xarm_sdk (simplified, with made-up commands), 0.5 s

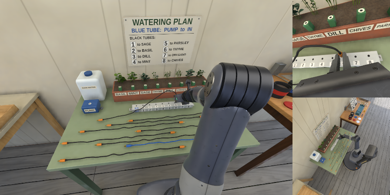R 592 -121 80, 68 15 -72, 21 -98 0, 11. Base. Head -6 41. Camera 25 145 609, 75 -7 -66, -10 -100 0
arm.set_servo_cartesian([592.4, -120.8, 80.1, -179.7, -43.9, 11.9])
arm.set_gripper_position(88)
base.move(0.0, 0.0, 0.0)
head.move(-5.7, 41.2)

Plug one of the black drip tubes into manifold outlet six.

arm.set_servo_cartesian([591.9, -122.9, 63.9, -178.2, -45.6, 10.9])
arm.set_gripper_position(0)
base.move(0.1, 0.0, 0.0)
